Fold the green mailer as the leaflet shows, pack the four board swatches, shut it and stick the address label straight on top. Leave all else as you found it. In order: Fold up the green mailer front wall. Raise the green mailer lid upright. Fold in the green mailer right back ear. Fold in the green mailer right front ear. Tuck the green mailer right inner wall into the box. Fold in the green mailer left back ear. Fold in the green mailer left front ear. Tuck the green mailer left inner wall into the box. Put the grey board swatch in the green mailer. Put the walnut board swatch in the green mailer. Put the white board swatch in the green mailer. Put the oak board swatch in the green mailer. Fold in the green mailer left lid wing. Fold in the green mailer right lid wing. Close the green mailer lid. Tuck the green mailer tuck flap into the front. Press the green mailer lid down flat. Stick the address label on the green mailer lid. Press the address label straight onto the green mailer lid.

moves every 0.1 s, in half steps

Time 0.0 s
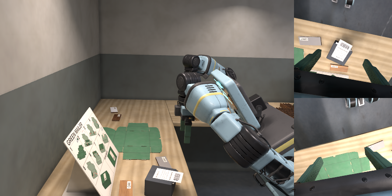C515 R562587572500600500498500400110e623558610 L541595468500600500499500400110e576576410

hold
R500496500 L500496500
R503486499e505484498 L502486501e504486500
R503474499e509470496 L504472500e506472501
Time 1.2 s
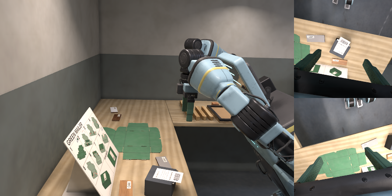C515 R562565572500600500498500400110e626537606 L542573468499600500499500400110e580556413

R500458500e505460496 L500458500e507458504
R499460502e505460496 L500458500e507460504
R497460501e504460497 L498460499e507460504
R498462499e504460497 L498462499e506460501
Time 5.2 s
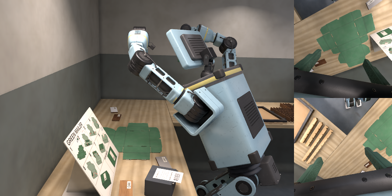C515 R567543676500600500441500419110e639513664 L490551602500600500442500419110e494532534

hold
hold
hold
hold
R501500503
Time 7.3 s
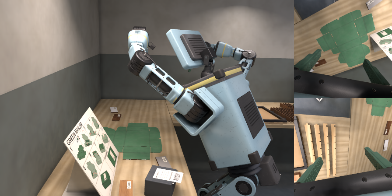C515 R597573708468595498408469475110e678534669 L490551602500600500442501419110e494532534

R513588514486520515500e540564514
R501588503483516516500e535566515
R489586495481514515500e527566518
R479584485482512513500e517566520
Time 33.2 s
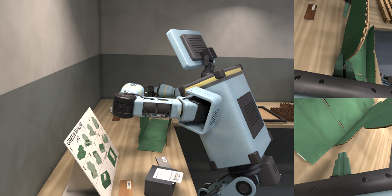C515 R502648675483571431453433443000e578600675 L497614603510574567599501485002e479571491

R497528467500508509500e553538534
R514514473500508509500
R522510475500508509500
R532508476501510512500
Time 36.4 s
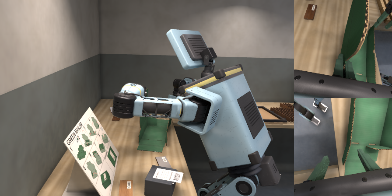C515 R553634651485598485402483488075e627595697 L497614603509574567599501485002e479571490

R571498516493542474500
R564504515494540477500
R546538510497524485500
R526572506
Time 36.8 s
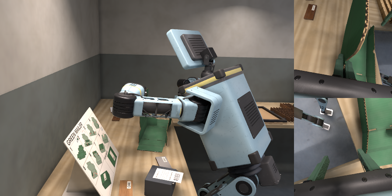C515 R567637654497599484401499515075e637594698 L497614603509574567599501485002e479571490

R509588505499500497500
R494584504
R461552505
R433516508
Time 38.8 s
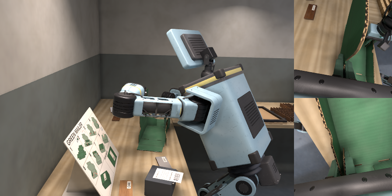C515 R540653634500600501401500515012e596605686 L497614603509574567599501485002e479571490

hold
hold
hold
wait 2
R496500500500500500540
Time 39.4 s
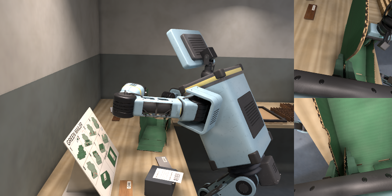C515 R540653634500600500401500515019e596605686 L497614603509574567599501485002e479571490

R479496503500500500540
R464484504500500500540
R478448509500500500532
R499416515497500501540
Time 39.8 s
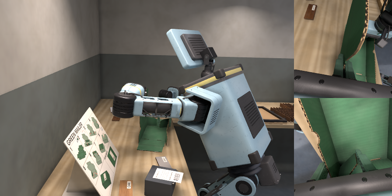C515 R535647635500600500401500515072e593602685 L496614603509574567599501485002e479571490

R512414538488500501538
R515430564479500503500
R513456590468500506500
R512478605459500506500e595498535
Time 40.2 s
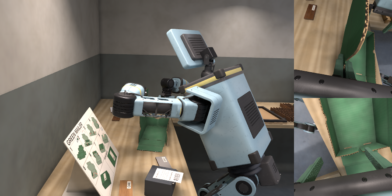C515 R538632648497599485401500515110e605596692 L497614603509574567599501485002e479571490

R513486612456500507500
R511486607461500507500
R505492565476500503500
R500500522
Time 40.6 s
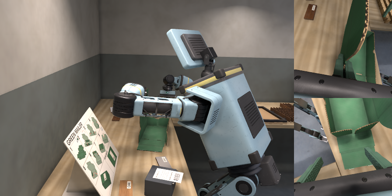C515 R540629668494591459401500515110e619597696 L497614603509574567599501485002e479571490

R497502501500500500500
hold
R502506505500500500500
R509522527493500501500
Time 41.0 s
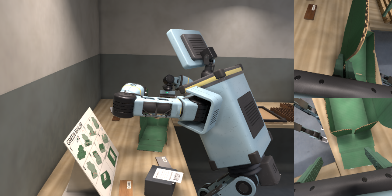C515 R540629669493591458401500515110e619597696 L497614603509574567599501485002e479571490

R517540551488500501500
R521550565486500502500
R523550565485500503500 L501520498499500497500
R523548565485500503500 L499516488506500496500
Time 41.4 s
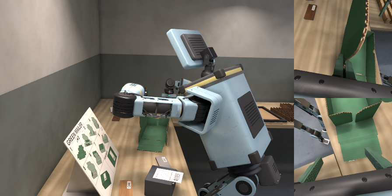C515 R545639681492586449401500515110e624601695 L497614603509574567599501485002e479571490

R520550557486500502500 L498514477514500494500
R511560528 L498512472517500493500
R500566496 L497514471517500493500
R494544472e504514497 L497518479
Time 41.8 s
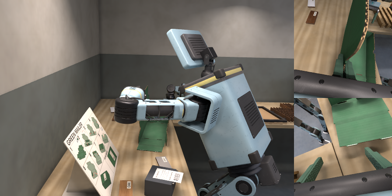C515 R548652688491582443401500515110e625606694 L496613598511565575599501485002e483575480

R491516460e506504501
R491500455
R490496454 L502526496
R491480457501500503500 L504530506490500497500
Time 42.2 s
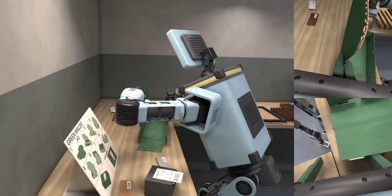C515 R546653679491582444401500515110e626607694 L496612598511564576599502485002e483575479

R491462457501500507500 L504534518483500498500e483486543
R492452458503500513500 L504534522480498499500
R491450457505500516500 L503532521480498499500
R491454455513500518500 L503526513
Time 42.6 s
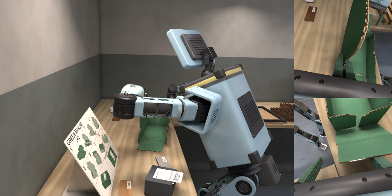C515 R545644669484583446402491515110e630605695 L497614603510572568599501485002e480571489

R491464457517502520500
R490474459522504518500 L505524498
R491482464525504517500 L508524497
R490486463526506515500 L510524498
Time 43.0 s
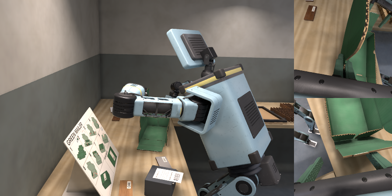C515 R543637660471587461404475515110e634602696 L497614603509573568599502485002e479571490

R490490461526506511500 L510524498
R490492459527506509500 L508524497
R490494459527508509500 L505524498
R489496461522508509500
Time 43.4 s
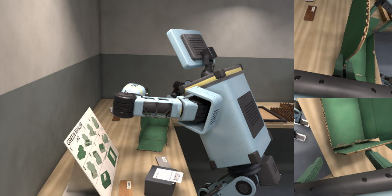C515 R541635652461590482408464514110e630602696 L498614603509573568599503485002e479571490

R490504461517506506500
R492514462511502505500
R493522465504500505500
R496526473500498500500e482510495
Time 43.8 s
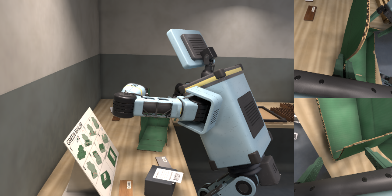C515 R539637644456589491411457514110e624605694 L498614603508573568599503485002e479571490

R497526483498498495500
R500522496499498493500
R501518503499498493500
R502514505
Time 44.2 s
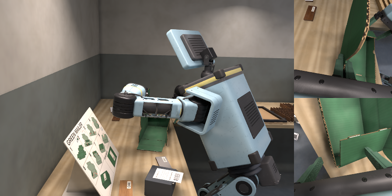C515 R539640641458590490410459514110e622606694 L498614603509573568599503485002e479571490

hold
hold
hold
R492504503500502496481 L505524498
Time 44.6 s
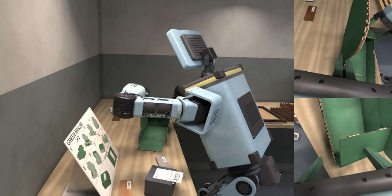C515 R539640641458590490410459513110e622606694 L498614603509573568599503485002e479571490

R483502503500504496460 L507524499
R479502503498502495500 L509526500
R481506502497500492500 L510526498495500493500
R490514502498500490500
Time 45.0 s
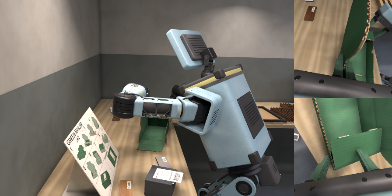C515 R535640642460591490409462515070e617606693 L498614603508573568599503485003e479571490

R494520499498500490500
R495524497498500490500
R497528496497500487520
R506530496496498482500
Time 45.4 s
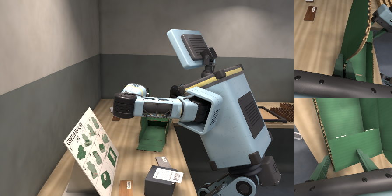C515 R536641641464593491407466516076e615607692 L499614603507573568599504485003e479571490

R512530495493498478500
R508528493
hold
hold
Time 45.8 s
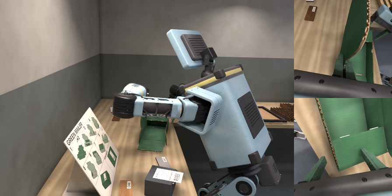C515 R537642641468594490406470517091e614606692 L498614603507573568599504486003e479571490

R505522496496496491500
R504514497497496496500
R504508500499496502500
R504502502500498504500
